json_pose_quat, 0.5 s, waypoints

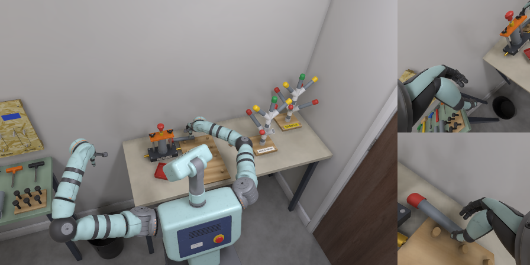R 723 -157 63, 2 17 -98, 99 -10 0, 39, tips 13 14 105, 20 65 105, 5 66 105. L 419 383 362, 0 0 -100, -100 0 0, 40, tips 12 -13 105, 20 -66 106, 5 -65 105. Base. Camera -509 231 1417, 65 -24 -72, -31 -95 3
{"right": {"position": [0.723, -0.157, 0.063], "rotation": [0.058, -0.740, -0.667, -0.065], "gripper": 0.039, "thumb": [0.013, 0.014, 0.105], "index": [0.020, 0.065, 0.105], "middle": [0.005, 0.066, 0.105]}, "left": {"position": [0.419, 0.383, 0.362], "rotation": [0.001, 0.707, -0.707, -0.001], "gripper": 0.040, "thumb": [0.012, -0.013, 0.105], "index": [0.020, -0.066, 0.106], "middle": [0.005, -0.065, 0.105]}, "base": [0.000, 0.000, 0.000]}

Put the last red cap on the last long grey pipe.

{"right": {"position": [0.723, -0.152, 0.029], "rotation": [0.058, -0.743, -0.664, -0.064], "thumb": [0.013, 0.013, 0.105]}, "left": {"gripper": 0.041}}
